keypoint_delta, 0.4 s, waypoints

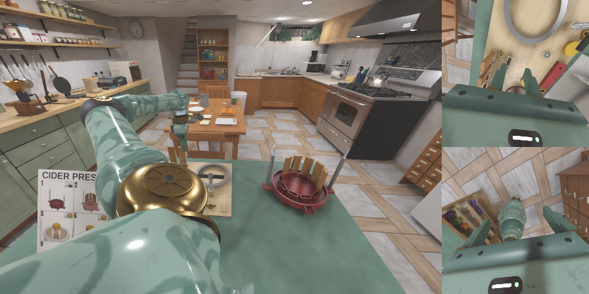R 346 282 -392, -1 100 1, -28 1 -96, 110. L -169 376 632, 0 100 -1, 9 -1 -100, 36. Base. Head 72 31. Camera 552, 0 51 86, 100 0 0

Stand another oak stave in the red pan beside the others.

R500500500500500501500499501 L349514519492500500509500500 B500500500
